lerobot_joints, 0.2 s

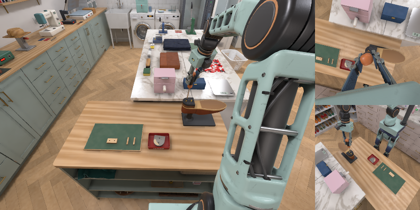R joints 16 27 12 84 2 54 -34, 632 -36 348, 27 9 -96, 47 -88 5, 32. Torso joints 445. Base. Camera 2 136 765, 72 1 -69, 2 -100 0
{"j1.pos": 15.5, "j2.pos": 26.8, "j3.pos": 12.3, "j4.pos": 84.2, "j5.pos": 1.6, "j6.pos": 54.3, "j7.pos": -34.3, "grip.pos": 23, "t1.pos": 445.2, "forward.pos": 0.0, "left.pos": 0.0, "turn_left.pos": 0.0}

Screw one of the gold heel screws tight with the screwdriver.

{"j1.pos": 22.3, "j2.pos": 32.1, "j3.pos": 19.7, "j4.pos": 76.9, "j5.pos": 2.1, "j6.pos": 62.4, "j7.pos": -63.2, "grip.pos": 0, "t1.pos": 445.2, "forward.pos": 0.0, "left.pos": 0.2, "turn_left.pos": 0.0}
